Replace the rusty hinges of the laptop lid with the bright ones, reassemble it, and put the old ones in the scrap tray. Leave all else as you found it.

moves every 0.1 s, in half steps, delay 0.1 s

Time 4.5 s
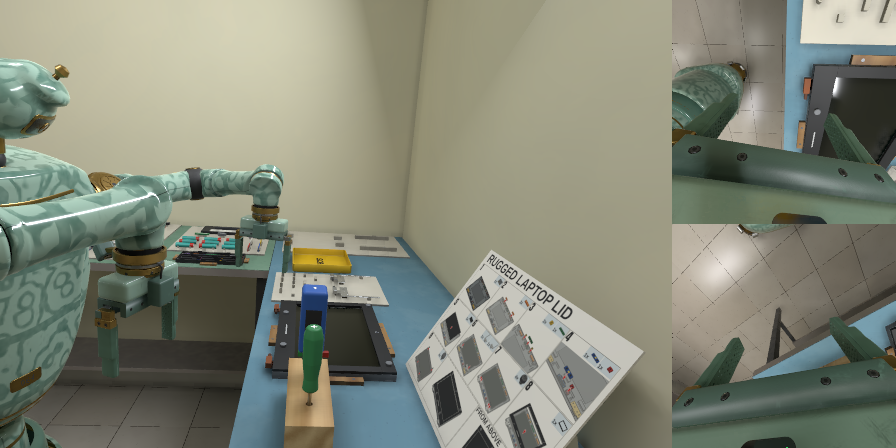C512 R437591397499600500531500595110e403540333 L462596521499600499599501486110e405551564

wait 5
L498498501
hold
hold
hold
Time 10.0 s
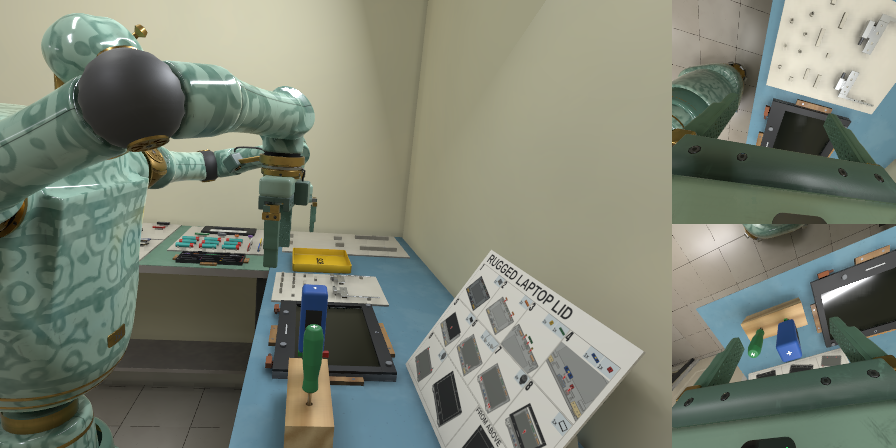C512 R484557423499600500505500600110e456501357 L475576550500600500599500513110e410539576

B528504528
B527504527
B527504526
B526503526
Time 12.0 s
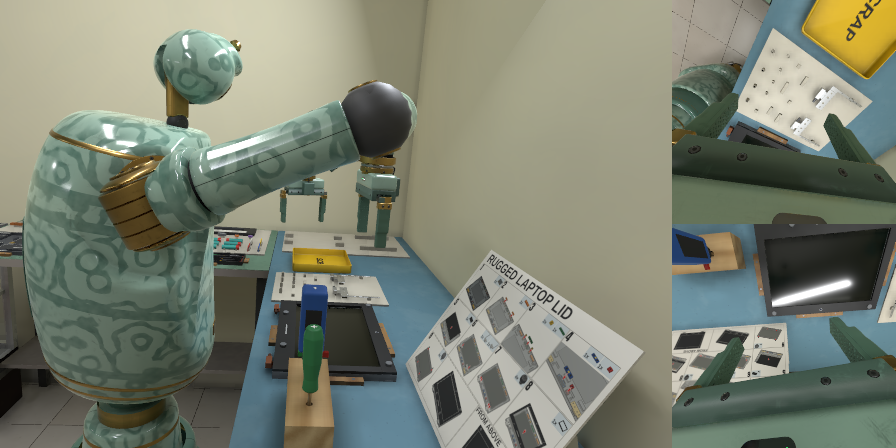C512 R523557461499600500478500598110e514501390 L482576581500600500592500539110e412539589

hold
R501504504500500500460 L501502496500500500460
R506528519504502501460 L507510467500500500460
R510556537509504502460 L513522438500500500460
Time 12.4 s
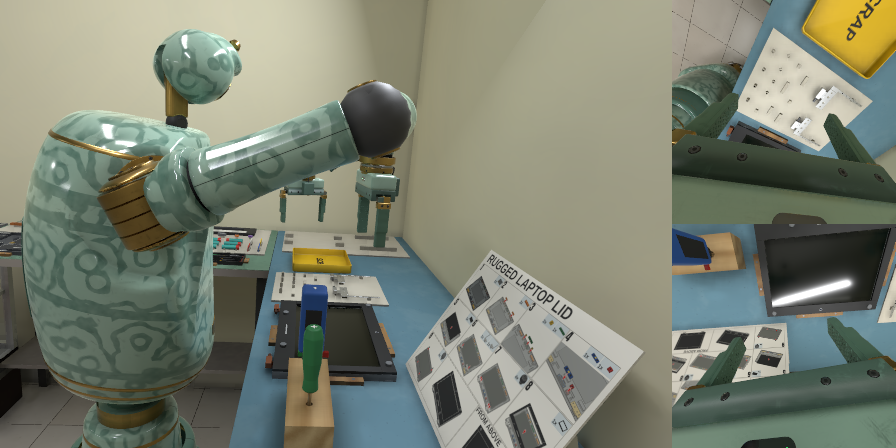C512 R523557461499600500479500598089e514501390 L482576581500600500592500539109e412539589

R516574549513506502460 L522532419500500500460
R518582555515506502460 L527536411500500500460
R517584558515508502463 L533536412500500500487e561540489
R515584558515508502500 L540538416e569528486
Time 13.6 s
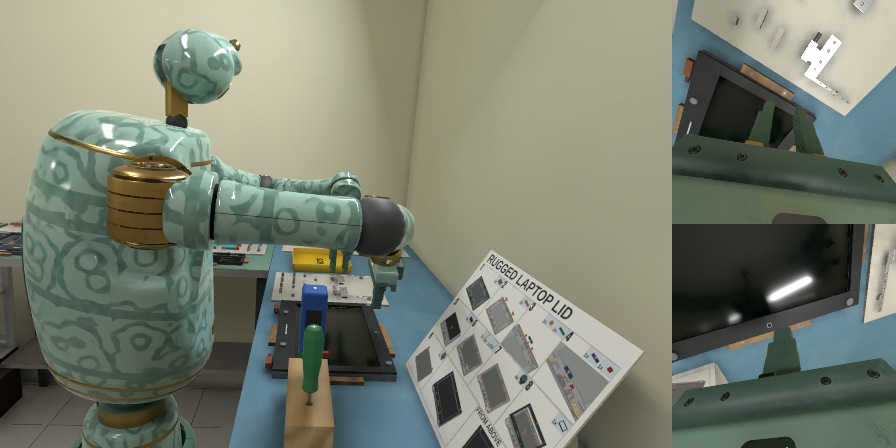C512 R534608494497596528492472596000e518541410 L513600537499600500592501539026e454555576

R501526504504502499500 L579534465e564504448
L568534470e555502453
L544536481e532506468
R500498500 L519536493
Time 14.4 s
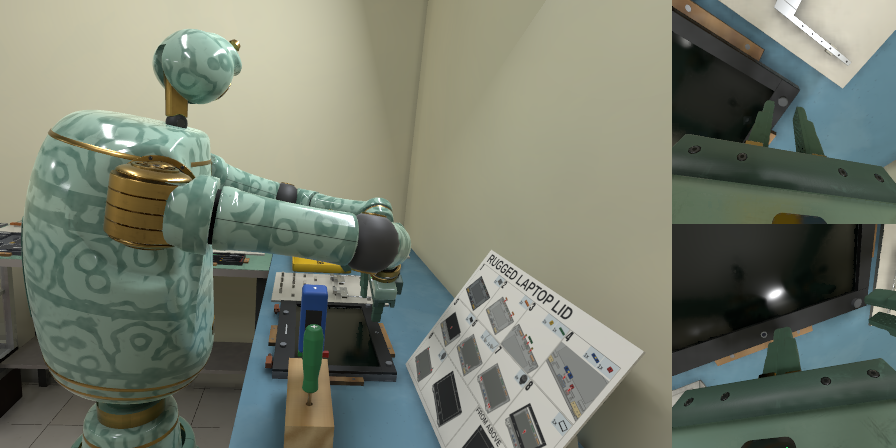C512 R534615496498595531494469595000e517546411 L532613529500600500592500539026e469557563

hold
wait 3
R499516496 L498516499
R498534494 L496534499
R498540494 L498536499
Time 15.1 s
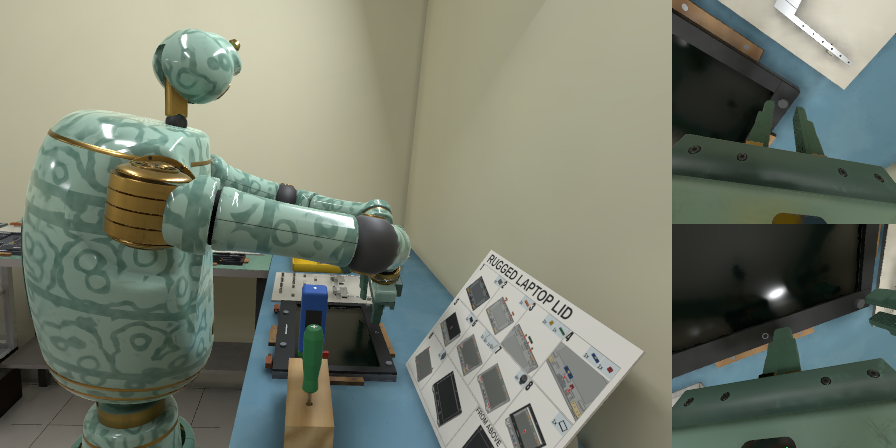C512 R534618495498595530494469595000e517547411 L532615529500600500592500539026e469558563

R499532498 L498526499
R499524498 L498512499
hold
L504502501
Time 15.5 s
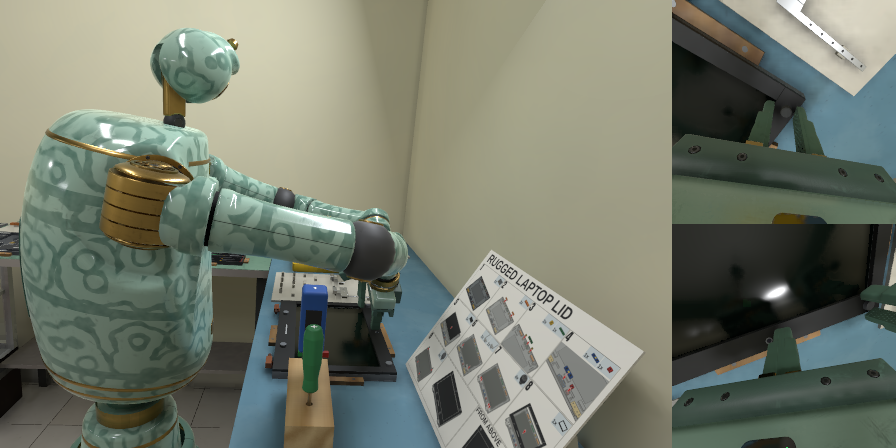C512 R534620495498595531494469595000e517549411 L531620528500600500592500539026e468561562

L502502501500502500474
hold
hold
L500500500
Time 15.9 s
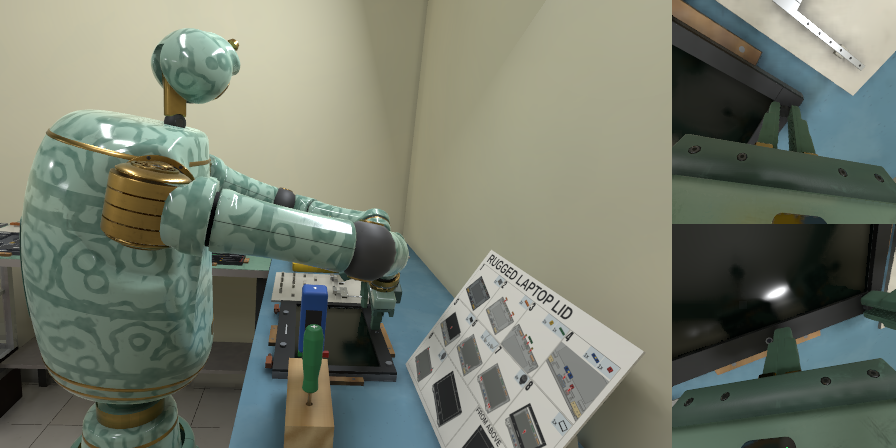C512 R534620495498595531494469595000e517549411 L532620528501600500592500538013e468561562

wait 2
L500490500
L500480500
L500470500
L500462500
L500472500
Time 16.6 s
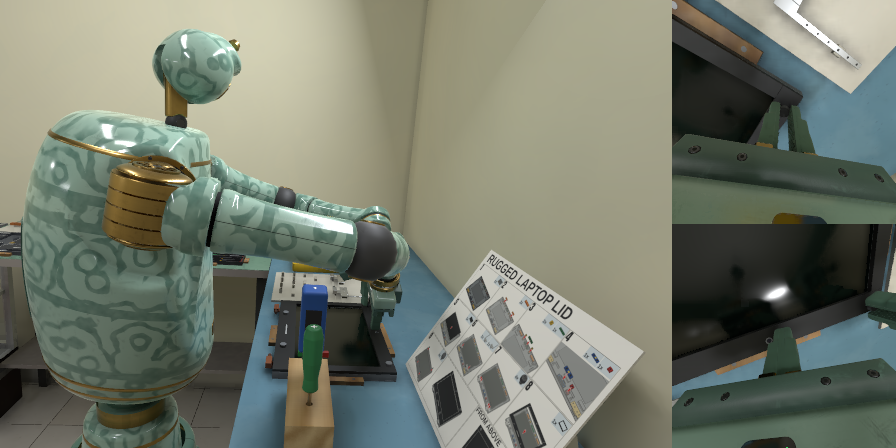C512 R534620495498595531494469595000e517549411 L532617528500600500592500538013e468560562

hold
hold
hold
L502500499
hold
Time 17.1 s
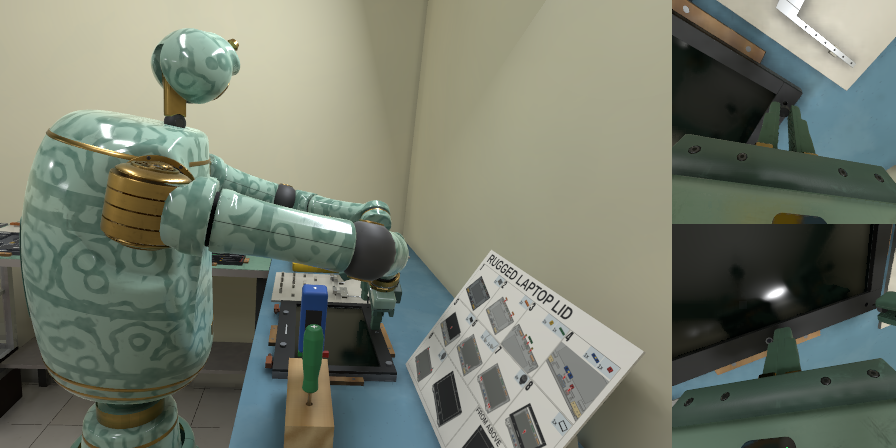C512 R534620495498595531494469595000e517549411 L531614528500600500592500538013e468558563

L504502501
L507502502
hold
hold
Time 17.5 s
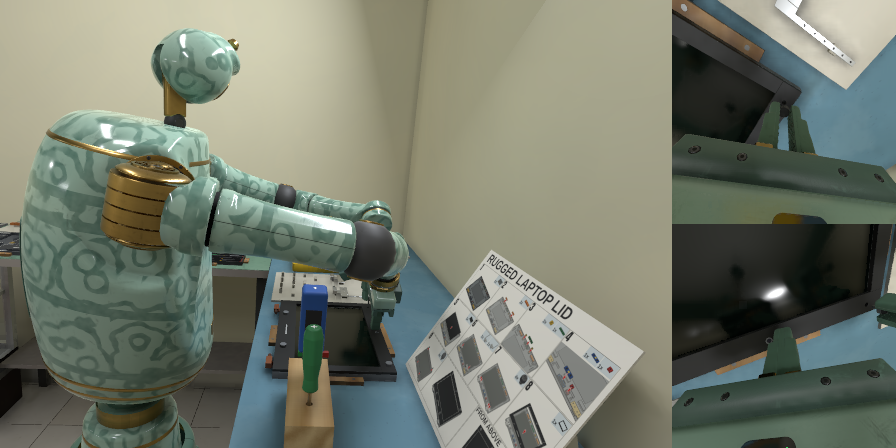C512 R534620495498595531494469595000e517549411 L532614528500600500592500538013e469558563

hold
R499496504 L491474511
R498468509 L476448526
R497446511 L454448544
R494448508 L434466559
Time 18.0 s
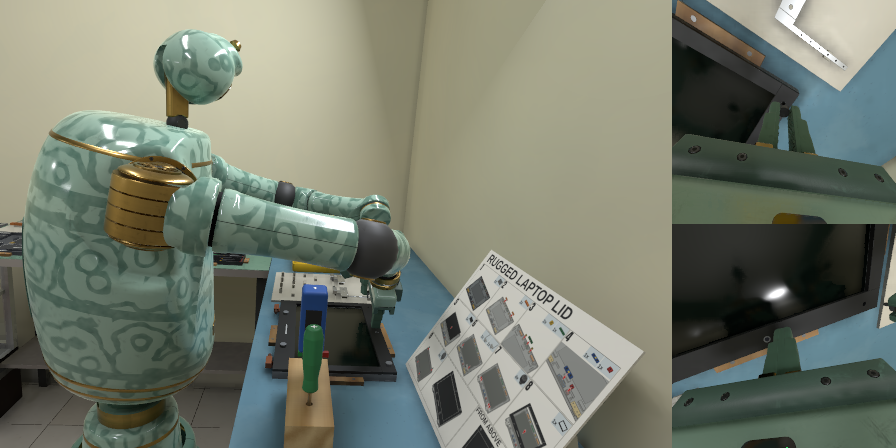C512 R534618496498595530494469595000e517547412 L530609531501600500592500538013e467556566

R497468505 L426484569
L427496571
L425500571
L425498571
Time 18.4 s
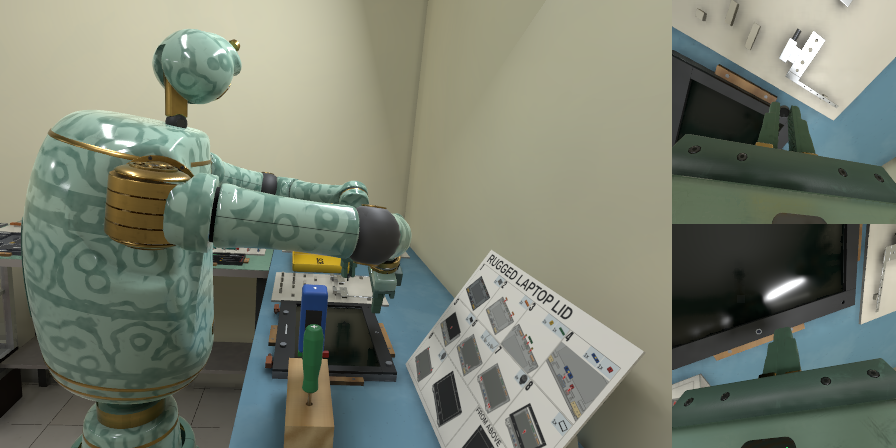C512 R534611497498595531494469595000e518543412 L516605545501600500592499538013e451552578

L424500570
L425500571
L425500571
L425498571
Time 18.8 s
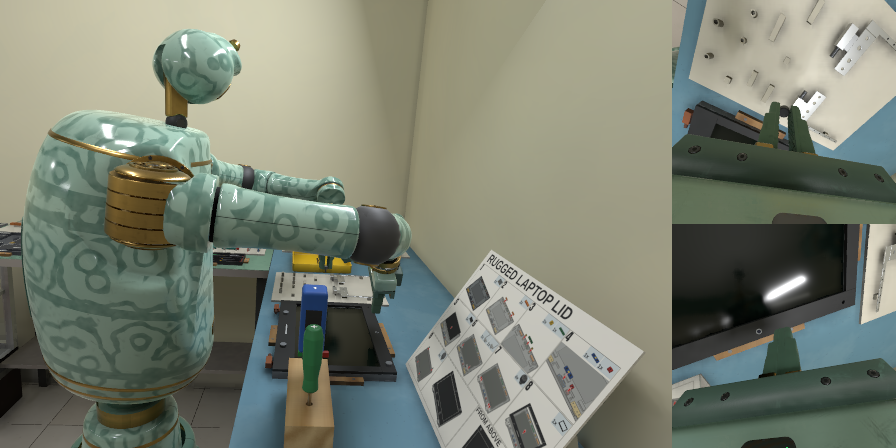C512 R534611497498595531494469595000e518543412 L500605560501600500592499538013e432548586

L426498569
L426500569
L425502571
L427506571
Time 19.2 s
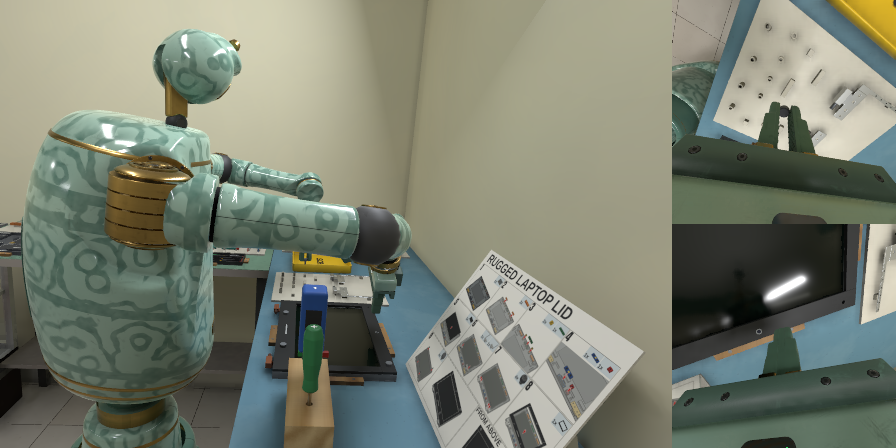C512 R534611497498595531494469595000e518543412 L484604575501600500592500538013e414540589

L434520560
L447534548
L470542527
L488540510
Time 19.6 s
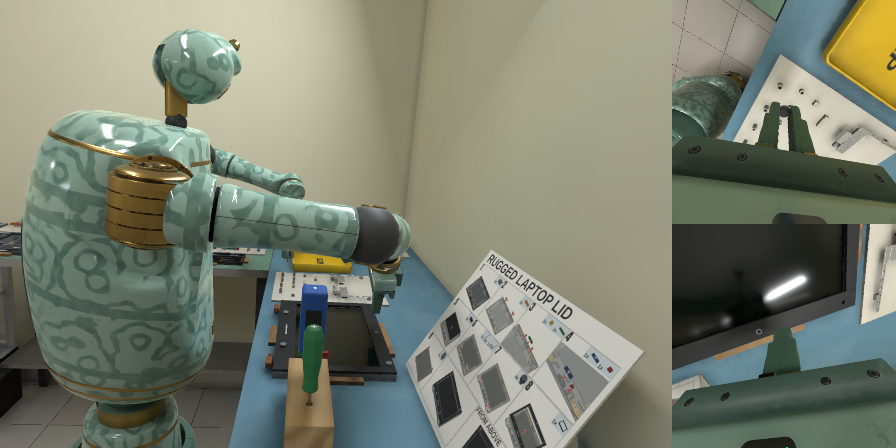C512 R534611497498595531494469595000e518543412 L471608588501600500592500538013e401533587

L498524501
hold
L499500498
hold
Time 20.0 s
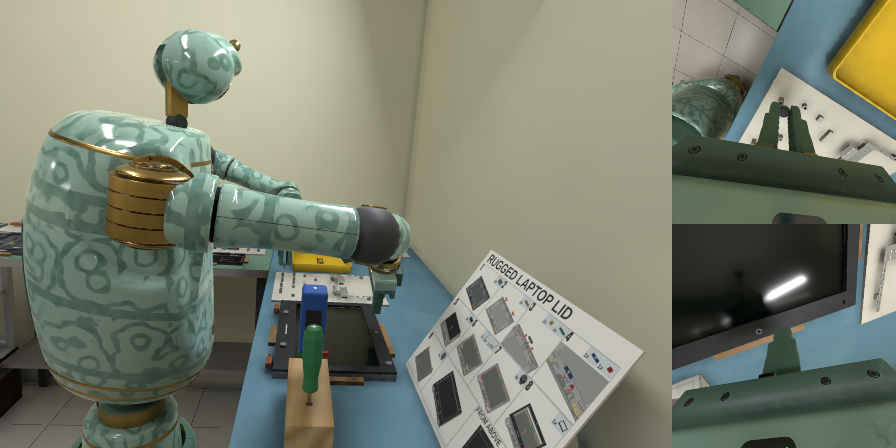C512 R534611497498595531494469595000e518543412 L469614589500600500592500538013e402533587

hold
hold
hold
L498498501
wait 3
L496508495
L495518491
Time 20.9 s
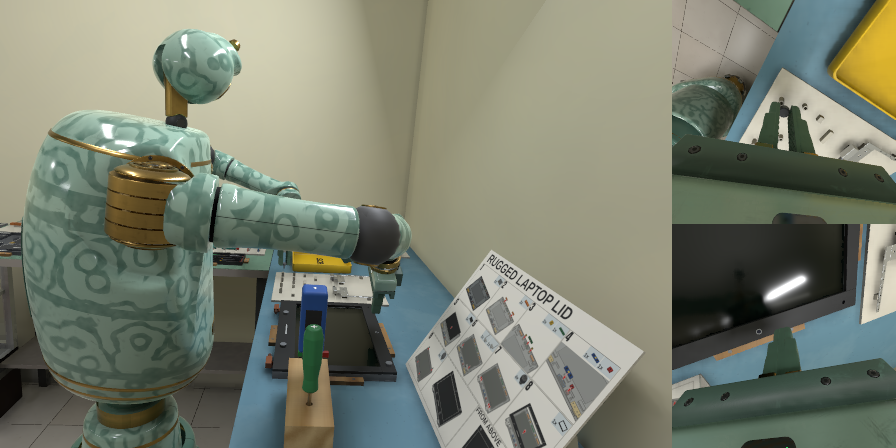C512 R534611497498595531494469595000e518543412 L469614589500600500592500539013e401533587

L496520493
L497516497
L498510499
hold
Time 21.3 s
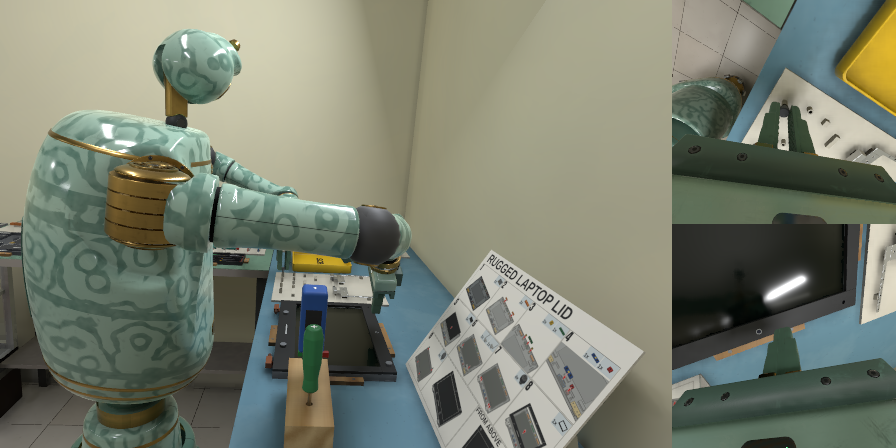C512 R534611497498595531494469595000e518543412 L468618588500600500592499538013e402534588

L499500498
hold
L499500498
L499506498
L499512498498500501513
hold
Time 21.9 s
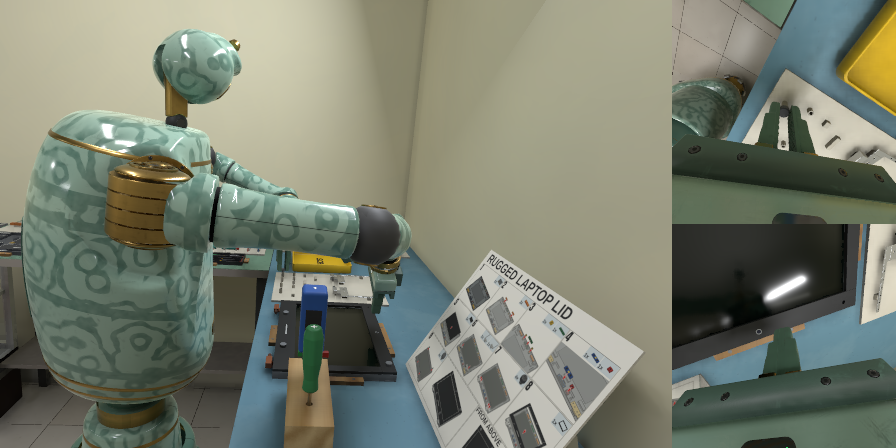C512 R534611497498595531494469595000e518543412 L468619588500600500592500538013e402534588

L500502500
hold
hold
hold
R482498466495506491500 L501470496
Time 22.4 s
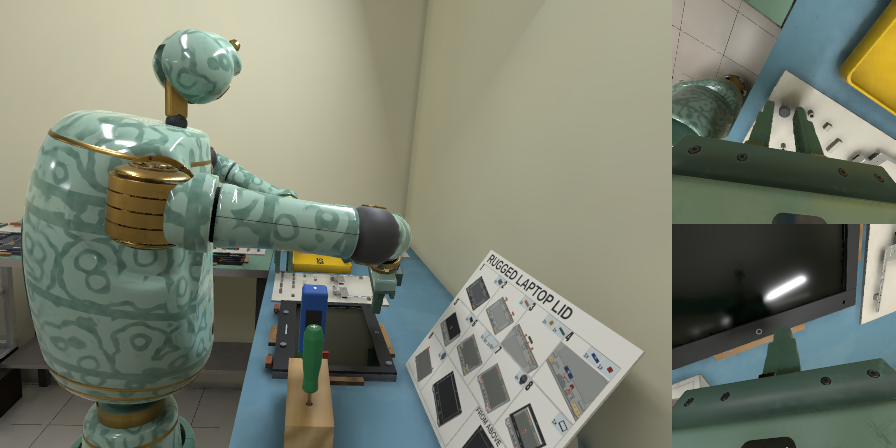C512 R534611497498595531494469595000e518543412 L468620588500600499592500539026e403535588

R466496431490512480500 L506442486
R455492409487516475500 L520436455
R452494404484518473500e508460450 L537452425
R453496401482518474500 L549474409
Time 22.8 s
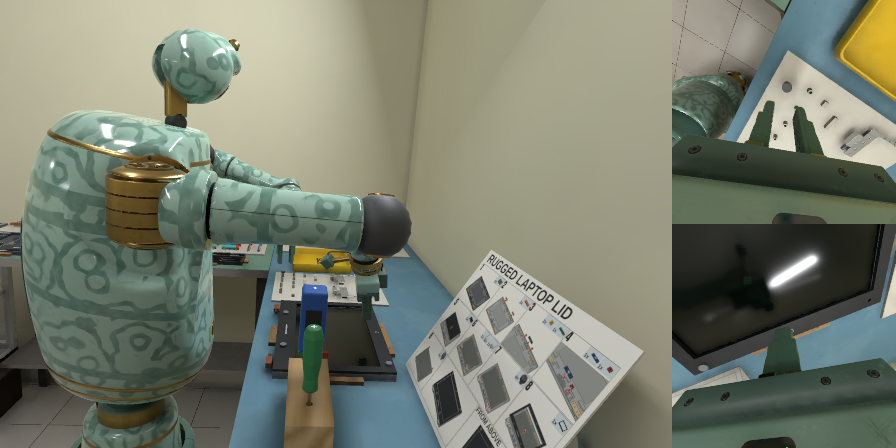C512 R527610483514596523499477597000e520537403 L471610582500600500592500538026e402533588

R452494399482518474500 L552488404
R449492396480520473500 L551494402
R450496398480520473500 L550496400500498500500e580540498
R453510403480518474500 L550498400e587540492
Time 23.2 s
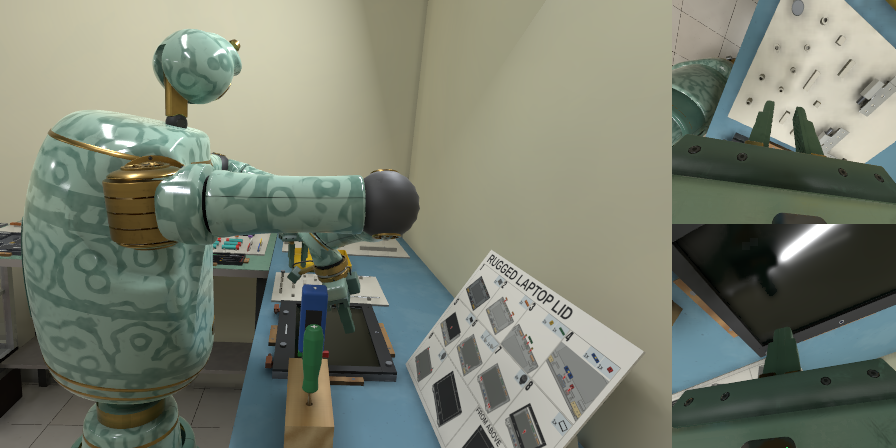C512 R516608462535593507509489599000e520529396 L482607561500600500592500539026e414542588

R459526414479516479500 L551496402
R473540443485514484500 L550496400
R488544472491508490500 L550496400
R495530491495504495500 L550496400
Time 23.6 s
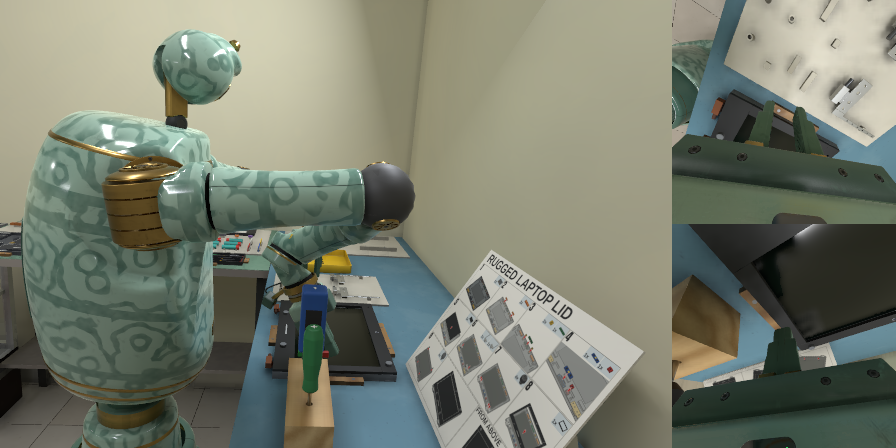C512 R509615447548587493518498598000e520527402 L493607540500600500592500539026e433550585

L550496400
L549496401
L549498401
L551496402
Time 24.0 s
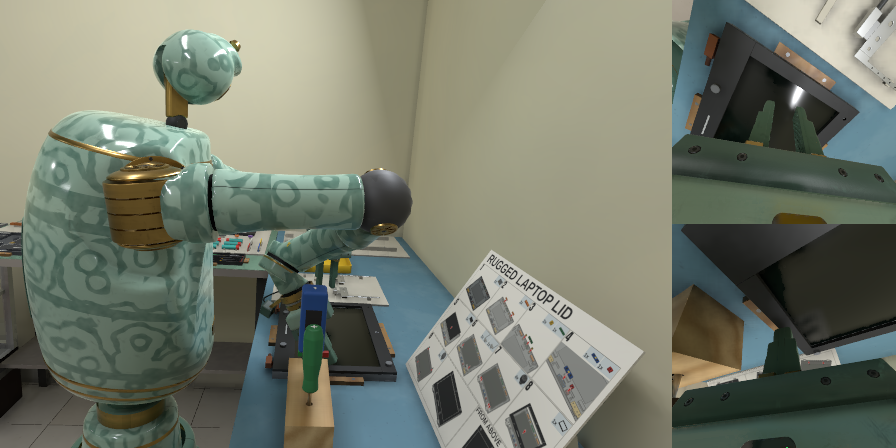C512 R509617446549587491519500598000e520529405 L504606519499600500592501539026e454556575

R500500500 L551496402
L549496401e579490425
L549496401499502498500e571484421
L549496403
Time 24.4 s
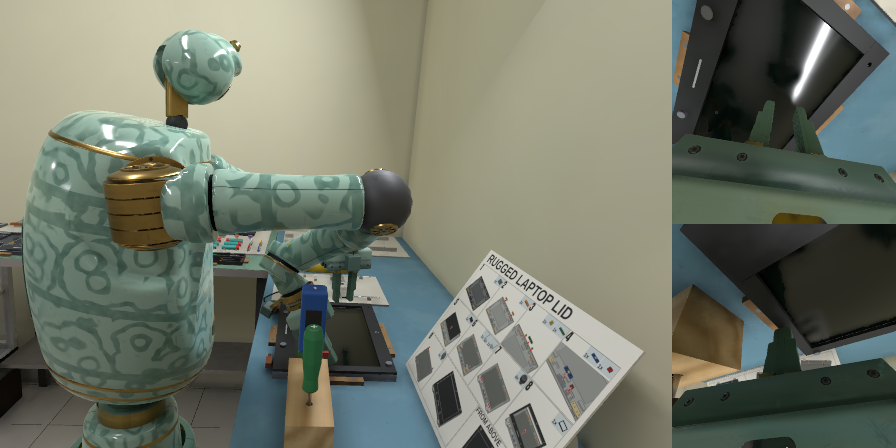C512 R509617447549587490519500598000e520529405 L515606498499600500592501539026e473557559

L549496403499500498500
L549496403e553482408
L551496402e547478403
L551498402
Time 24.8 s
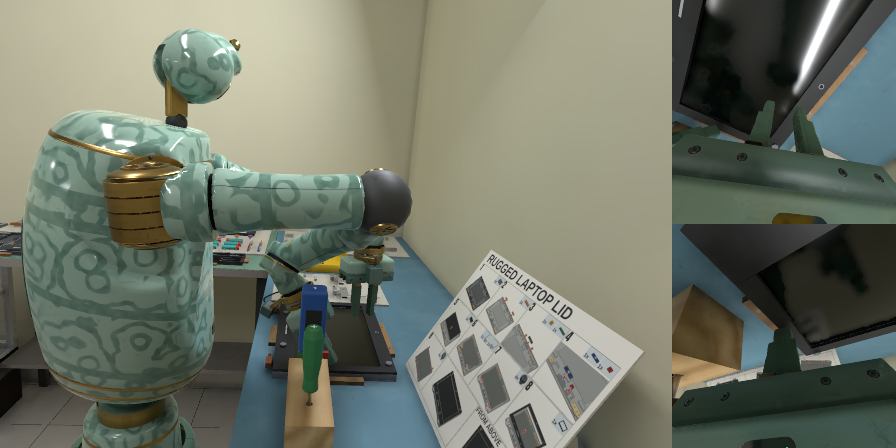C512 R509617447549587491519500598000e519529405 L525605477499600500592501539026e485554540

L550502405
L546516412
L537530427
L523542456e500508442
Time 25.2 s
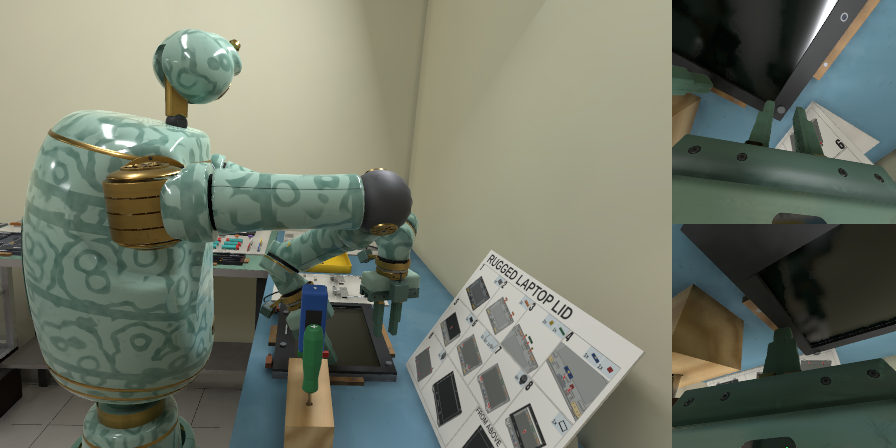C512 R509617446549587491519500598000e520529405 L535607457499600500592501539026e492552517

L510544485e497512476
L502528501
L501510502499500498500
hold
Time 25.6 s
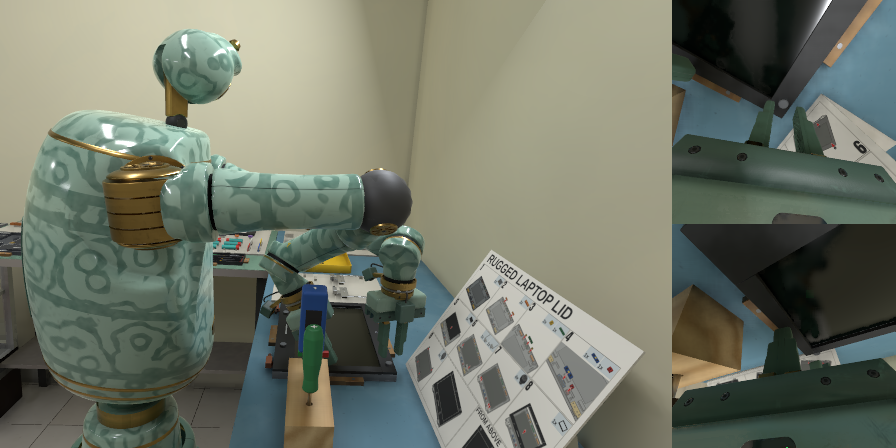C512 R509617447549587491519500598000e520529405 L537614454500600500592500539026e491554509

hold
R498510501 L497512503
R498522501 L497524503
R500526500 L496528501
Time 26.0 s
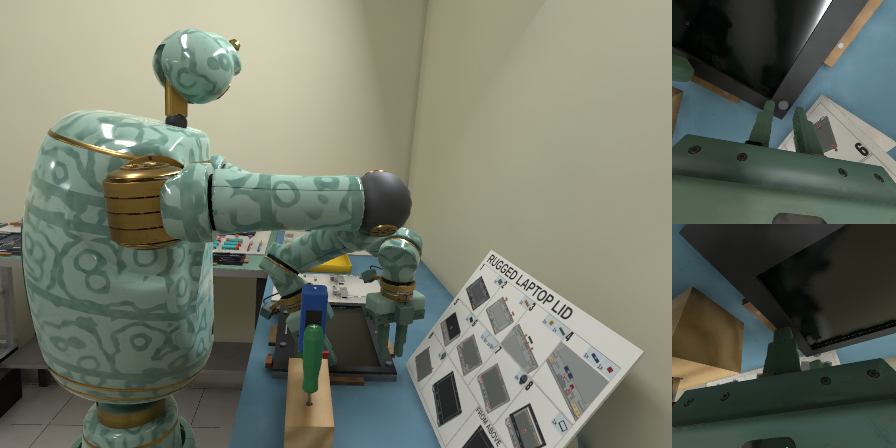C512 R509619447549587491519500598000e519530406 L537616454500600500592500539026e491555509

R500524500 L498522499
R500526500 L500514500
hold
hold
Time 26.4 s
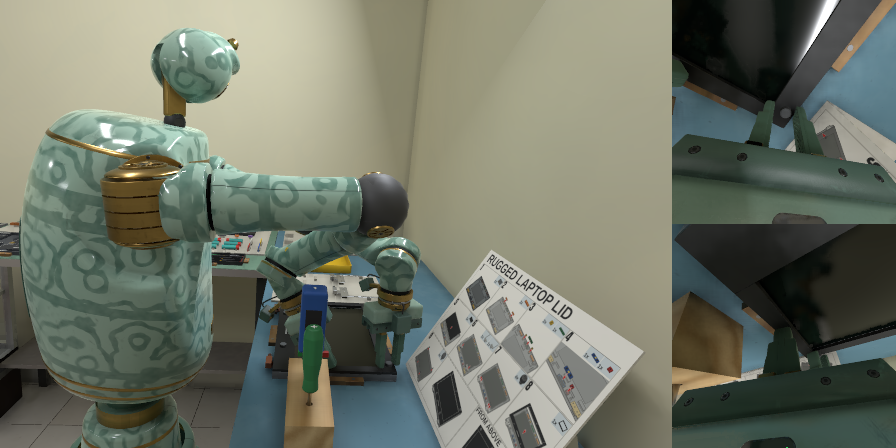C512 R509619447551586490519500598000e519531407 L537620454500600500592500539026e490557508

L502498501500500500475
hold
hold
hold
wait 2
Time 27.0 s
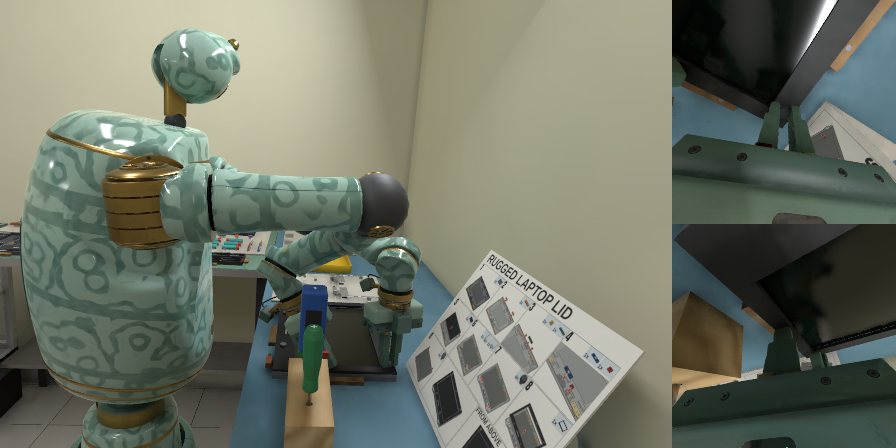C512 R509619447551586490519500598000e519531407 L537620454500600500592500539013e490557508

L500488500
L500478500
L500468500
L500466500
L502484501
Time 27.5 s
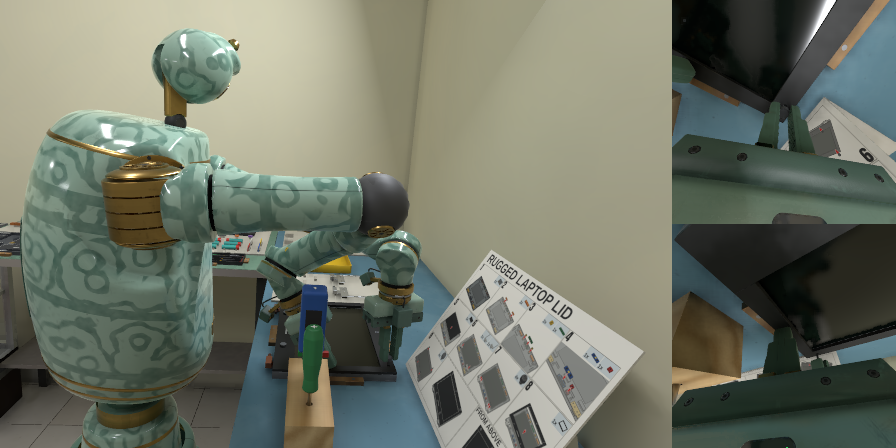C512 R509619447551586490519500598000e519531407 L537616454500600500592500539013e491556509

L502498501
hold
hold
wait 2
L504502501
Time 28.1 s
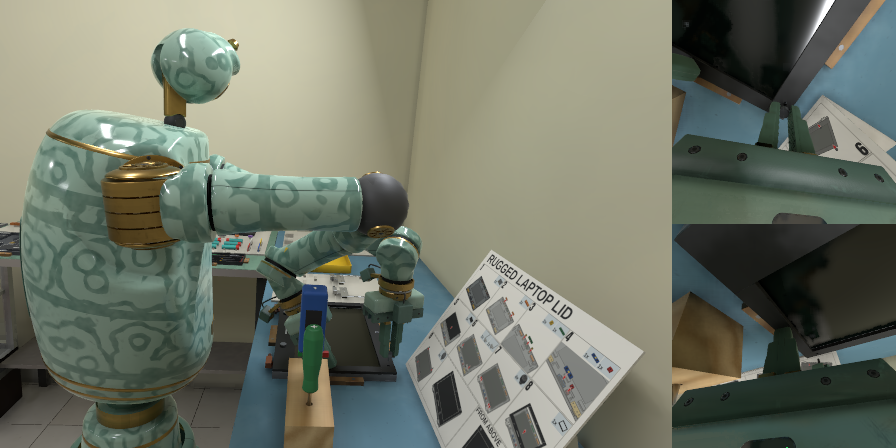C512 R509619447551586490519500598000e519531407 L537614454500600500592500539013e491554509

hold
L502502501
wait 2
R500498500 L502486501
R500472500e503482480 L502474501
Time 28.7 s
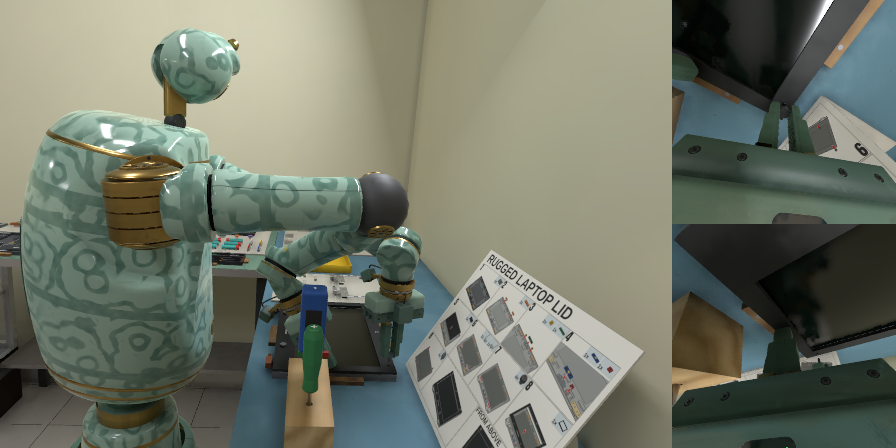C512 R509619447551586490519500598000e519531407 L537615454500600500592500539013e491554509

R502452499e502472477 L500470500
R498452499e499468484 L498474499
R498472499 L498486499
R500490500
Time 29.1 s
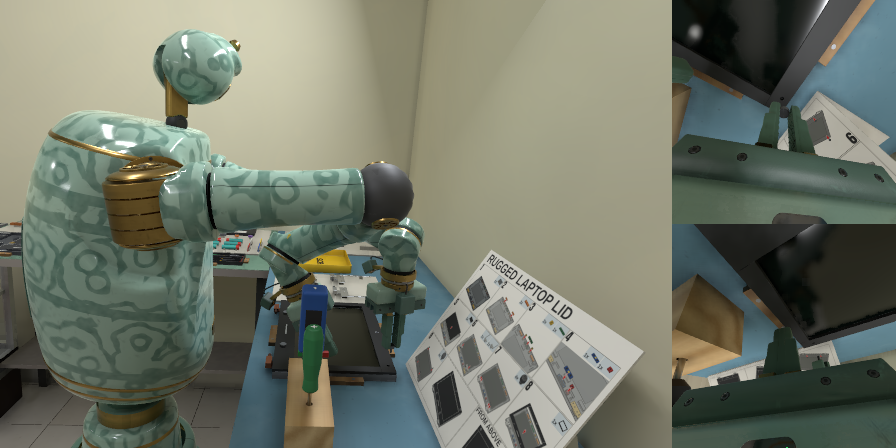C512 R509612447549587491519500598000e520526404 L537609454500600500592500539013e492551510

hold
hold
hold
R498500501
L498500501
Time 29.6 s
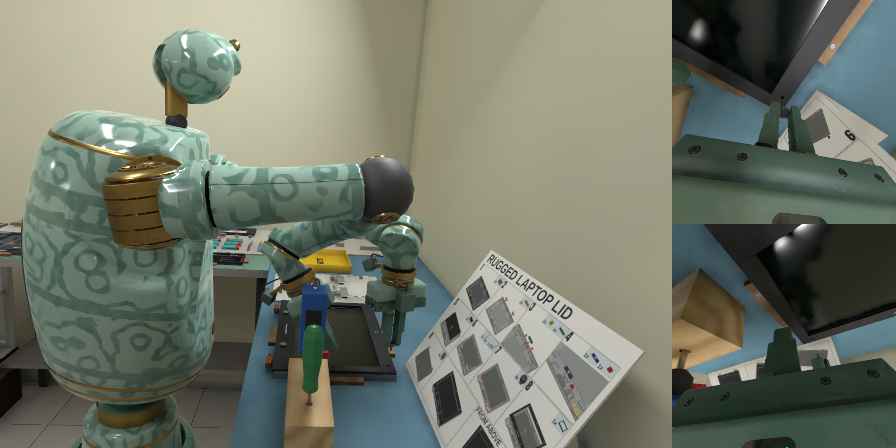C512 R509610446549587491519500598000e519525403 L537609454500600500592500539013e492551510

R498502501 L496498499
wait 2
L500500500
hold
B499502498
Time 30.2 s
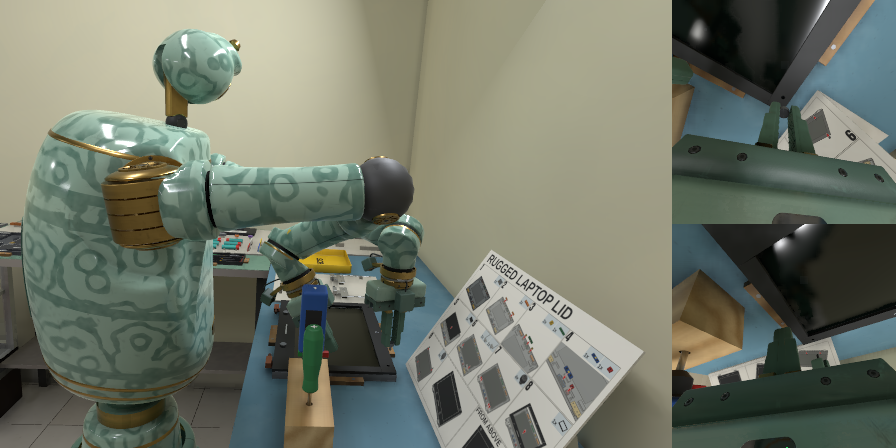C512 R509611447549587491519500598000e519525404 L537609454500600500592500539013e492551510

B494507494
B488514488
B482522481
B477530475
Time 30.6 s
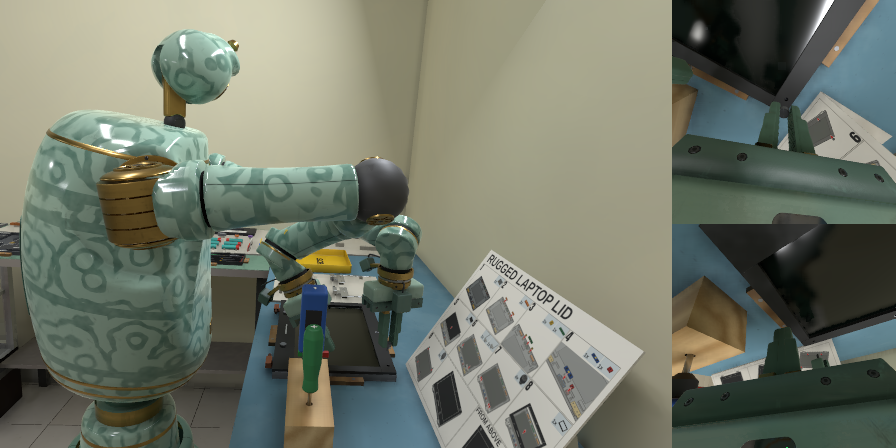C512 R506611447549587490521500598000e516525404 L535609454500600500593500537013e490551511

B472535471
B469539468
B468541465
B467542464
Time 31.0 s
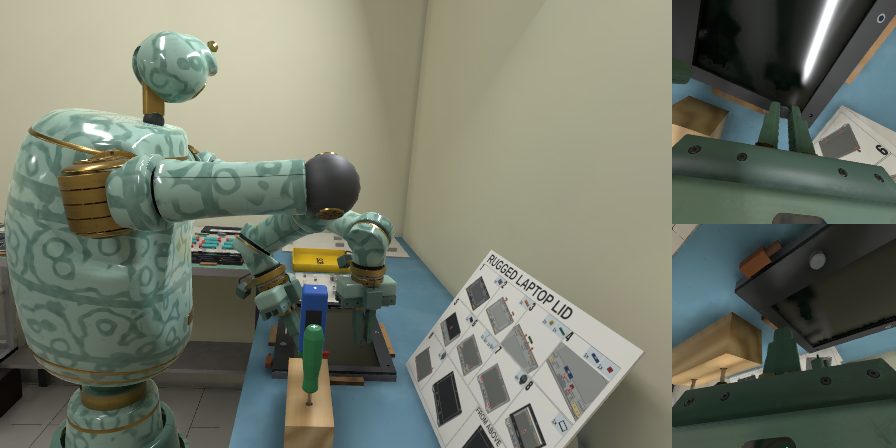C512 R491611451548587486529500596000e498525407 L520609455500600500596500529013e481551516

B468541465
B469539468
B472535471
B476530475
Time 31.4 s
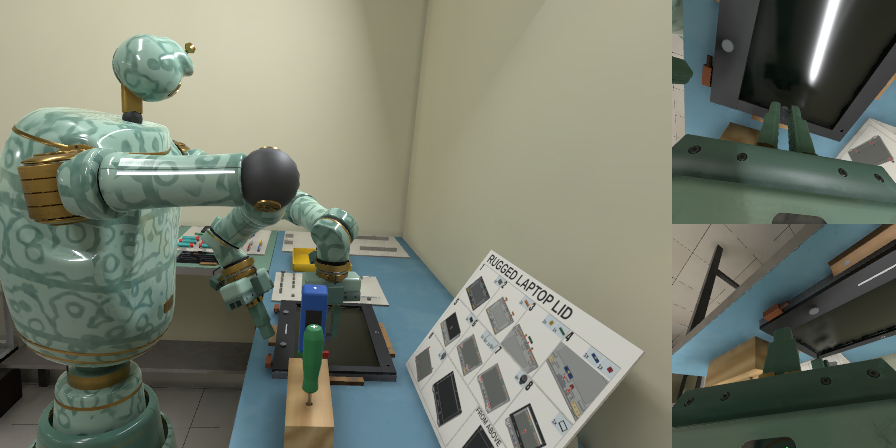C512 R474611457546587481539500592000e476525413 L503609458500600500598500519013e471551523

B482523480
R502500499 B488515487
B494507494
hold
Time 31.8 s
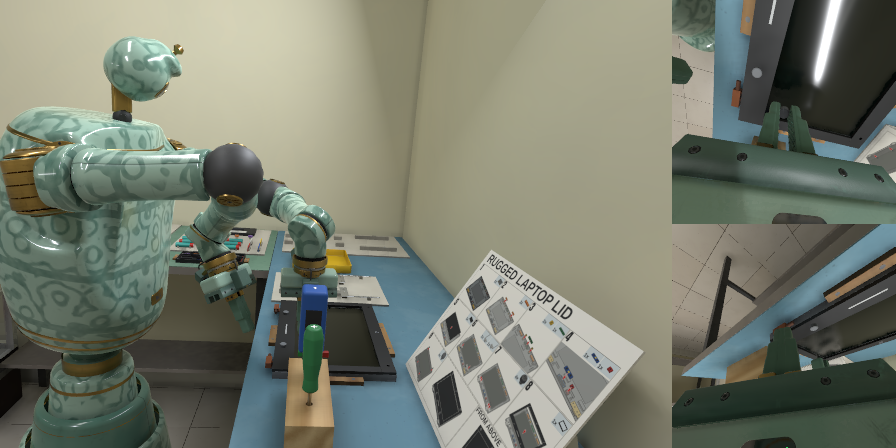C512 R464611462545586478544500590000e464525417 L494609461500600500599500513013e465551527

hold
hold
hold
R505496496 L489498534
